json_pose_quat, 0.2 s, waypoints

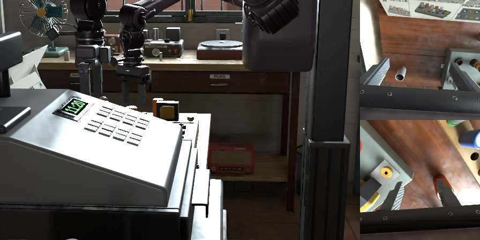R 495 -223 116, -1 1 -100, 82 -57 -1, 60. L 508 349 263, 0 0 -100, -2 -100 0, 110. Base. Camera 205 1701 561, 7 -96 -26, -100 -7 0
{"right": {"position": [0.495, -0.223, 0.116], "rotation": [0.007, -0.887, -0.461, 0.002], "gripper": 0.060}, "left": {"position": [0.508, 0.349, 0.263], "rotation": [0.000, -1.000, 0.009, 0.000], "gripper": 0.110}, "base": [0.000, 0.000, 0.000]}

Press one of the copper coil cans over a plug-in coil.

{"right": {"position": [0.507, -0.264, 0.116], "rotation": [0.004, -0.914, -0.407, 0.002]}, "left": {"position": [0.508, 0.349, 0.264]}}
